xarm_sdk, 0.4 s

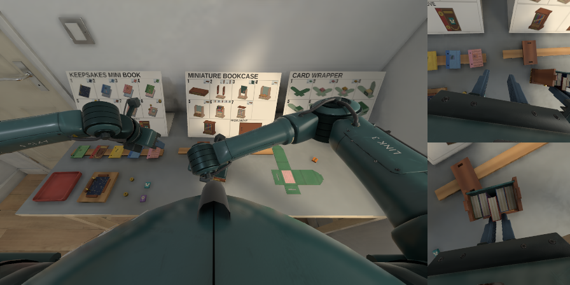R 361 7 80, 37 -8 -93, -23 -97 -1, 13. L 424 205 158, 43 -13 -89, -29 -96 0, 40. Base. Head 0 50. Camera 107 0 541, 65 0 -76, 0 -100 0
right.set_servo_cartesian([360.6, 7.3, 79.5, -179.7, -22.2, -13.2])
right.set_gripper_position(103)
left.set_servo_cartesian([424.3, 204.7, 158.4, -179.8, -26.7, -16.7])
left.set_gripper_position(309)
base.move(0.0, 0.0, 0.0)
head.move(0.0, 49.7)

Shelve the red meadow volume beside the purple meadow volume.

right.set_servo_cartesian([361.5, 6.5, 76.8, -179.5, -22.6, -12.6])
right.set_gripper_position(68)
base.move(0.0, -0.2, 0.0)
